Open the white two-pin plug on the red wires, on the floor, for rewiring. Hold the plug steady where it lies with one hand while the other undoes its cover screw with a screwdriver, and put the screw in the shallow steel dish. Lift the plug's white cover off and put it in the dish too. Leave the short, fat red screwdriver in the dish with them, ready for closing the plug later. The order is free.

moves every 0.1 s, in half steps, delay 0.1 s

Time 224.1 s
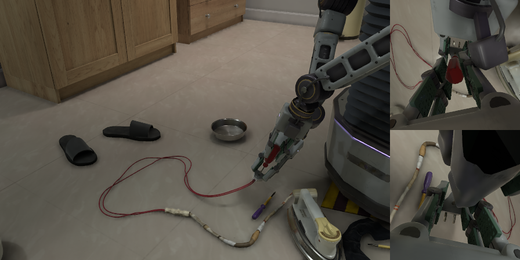C529 R545662474432560458430463562033e612549554 L552640468468593519589537473023e630518412

L497498499481556511500e505504504
L499500498489534509500e510518501
L499500498496514505500
L502502499499504503500e509512504
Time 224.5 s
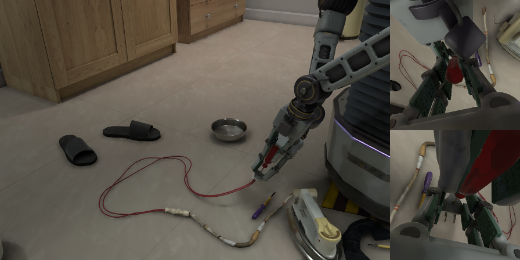C529 R545662474432560458430463562033e612549554 L551641468468593519572537441023e630519413

L501498502e506510503
L504498502
hold
L505496504
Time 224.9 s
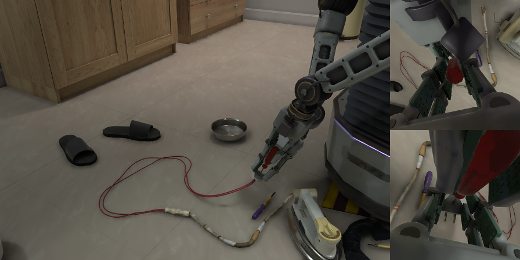C529 R545662474432560458430463562033e612549554 L551641468467593519570537439023e631520413

hold
L504498502
L503498501
L502498499
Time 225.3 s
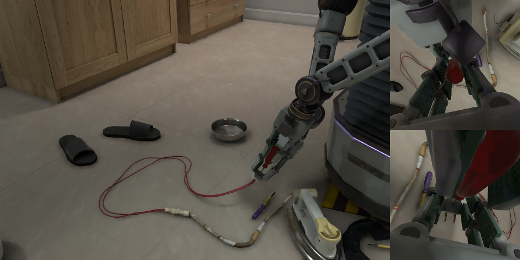C529 R545662474432560458430463562033e612549554 L552641469467593519570537439023e631520413

L499496498
L499496498
hold
hold
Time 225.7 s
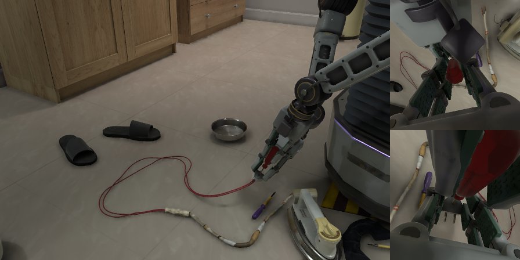C529 R545662474432560458430463562033e612549554 L551641468468593519570537439023e631520413

L500496500510468494500
L500496500522434485500
L500496500527420482500
L501498497530418483500
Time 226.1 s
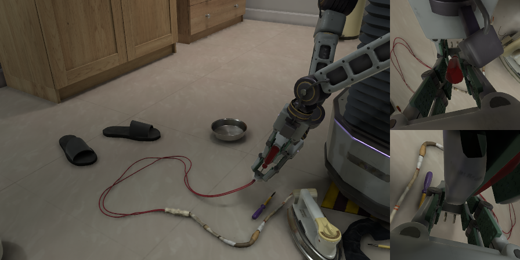C529 R545662474432560458430463562033e612549554 L551641468468593519587536468023e632522413

L502498499530416483500e511512499
L502496499530416483500
L501496502527418482500
L502496499530418483500
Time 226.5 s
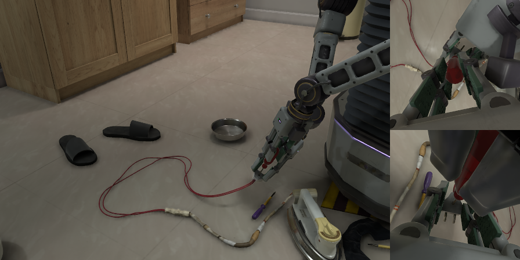C529 R545662474432560458430463561033e612549554 L551641468468593519591525533023e635525413

L502496499530416483500e512512505
L502496499530416483500
L499496503527418482500
L500498500530418483500
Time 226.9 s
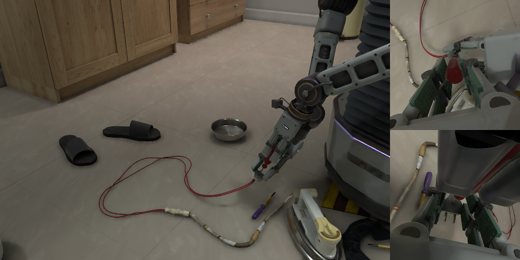C529 R545662474432560458430463562033e612548554 L551641468468593519561505579023e638528413

L500496500530416483500
L500496500530416483500e514514504
L500496500528422484500
L500496500527428487500e505504501
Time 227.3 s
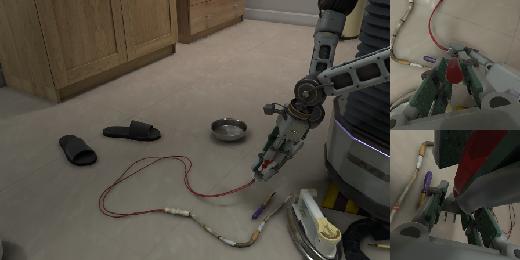C529 R545662474432560458430463562033e612549554 L551641468469593519496479598023e641531415

L501496502524432489500e498498501
L498494501523434487500
L500496500523434487500e499502503
L501496502524432489500e499498498
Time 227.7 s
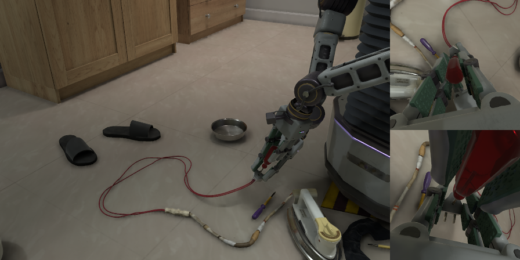C529 R545662474431560458430463562033e612549554 L551641468469593519446467578023e642532415

L500494500518448492500
L502490499510476497500
L502490496501502502500
L502492496494522506500
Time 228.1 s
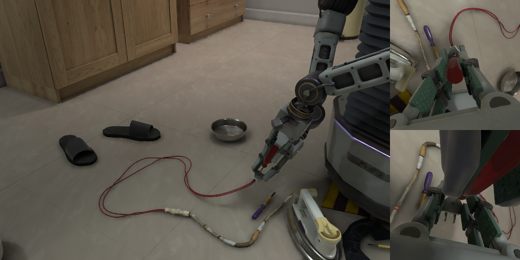C529 R545662474432560458430463562033e612549554 L551641469468593519425463555023e642532414

L503494501484544509500
L503496501476568514500e481482495
L501494502472582516500
L502496499470584517500
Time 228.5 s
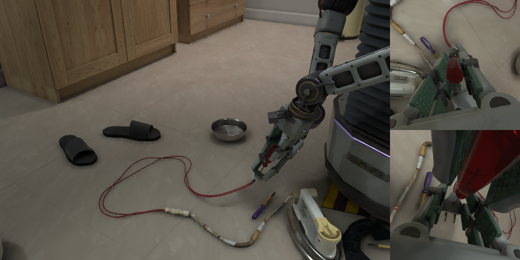C529 R545662474432560458430463562033e612549554 L552640468468593519449466579023e641530412

L503496501471582519500
L503496501471582519500e481482499
L501496497472584516500
L500496500472584516500
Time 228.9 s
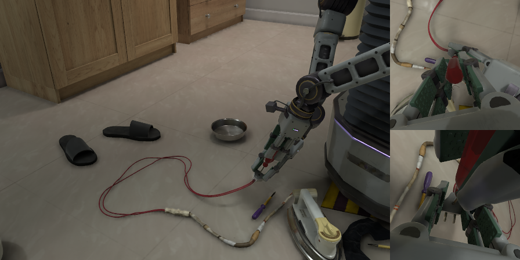C529 R545662474432560458430463562033e612549554 L552640468467593519509483598023e637526411

L503498501470582517500
L503496501471582519500e483484503
L503496501471582519500
L502496499470582517500
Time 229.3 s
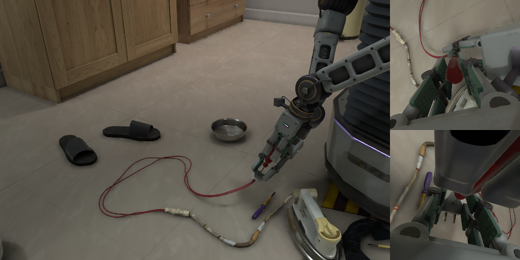C529 R545662474432560458430463562033e612549554 L552640468468593519571511569023e634523411

L502496499472582516500
L501496497472582516500e485484506
L500496500472582516500
L501496502472580516500
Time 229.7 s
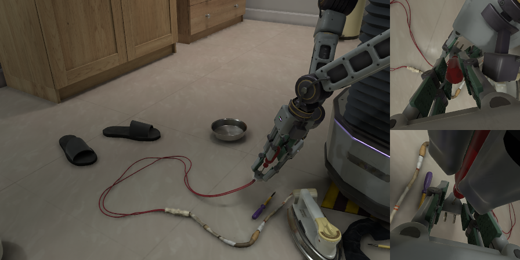C529 R545662474432560458430463562033e612549554 L552640468468593519595530512023e631519412

L502496499473578518500
L501496497475578517500
L500498500478564515500
L497500499484546509500e506508506
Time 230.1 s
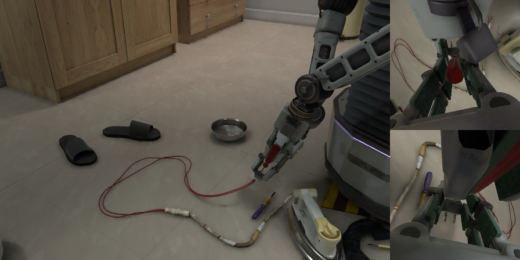C529 R545662474432560458430463562033e612549554 L551640468468593519580537453023e629517413

L498500501491524505500e511518503
L500500500497508502500
Le511512503
L501496502
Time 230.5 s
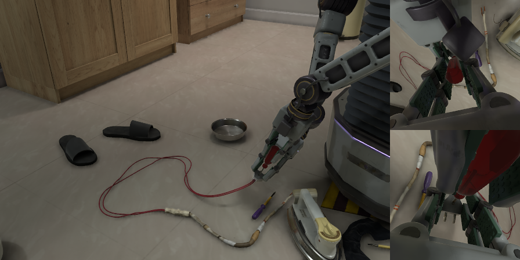C529 R545662474432560458430463562033e612549554 L551641468468593519570536439023e630519413

L503498501
L504498502
L505498504
hold
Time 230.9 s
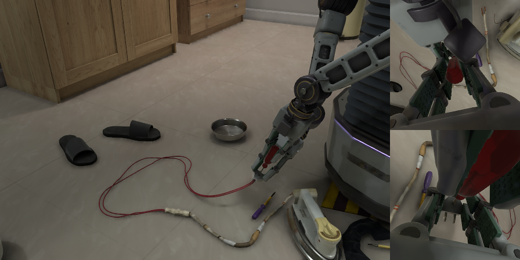C529 R545662474432560458430463562033e612549554 L551641469468593519570536439023e631520414

hold
hold
L500496500
L499498498
hold
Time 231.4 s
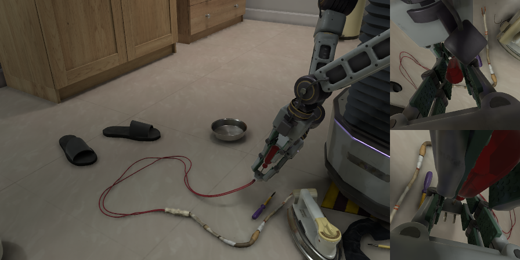C529 R545662474432560458430463562033e612549554 L551641469468593518570536439023e631520414

hold
L502496499510468494500
L501496497523434487500
L502496499528420484500
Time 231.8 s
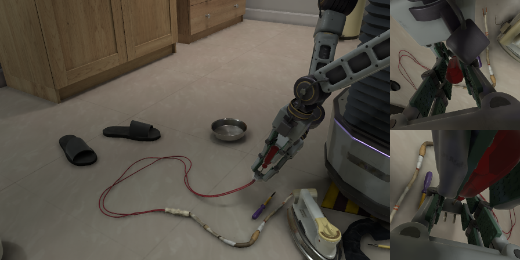C529 R545662474432560458430463562033e612549554 L551641469468593518576537447023e631521414

L501498497530418483500
L501498497530418483500
L501496497530416483500
L502496499528416484500e510514501
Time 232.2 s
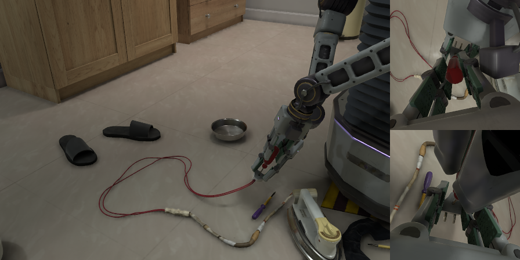C529 R545662474432560458430463561033e612549554 L551641468468593519595531508023e635525413

L503498501528418484500
L502498499530418483500
L500496500529416481500
L500496500529416481500e511512507
